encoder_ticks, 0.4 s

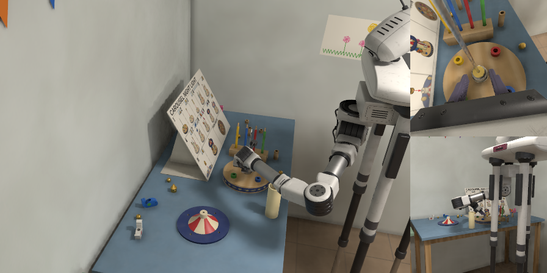R joints -77 75 101 120 73 59 56, 634 -56 881, 1 -70 -71, -100 0 -1, 46. Torso joints 679. Base. Camera 508 1432 1912, 18 -84 -51, -97 -23 3
1175,2903,3192,3411,2876,2718,2690,46,679,0,0,2048

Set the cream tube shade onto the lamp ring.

1112,2959,3118,3432,2785,2817,2742,76,679,0,0,2048
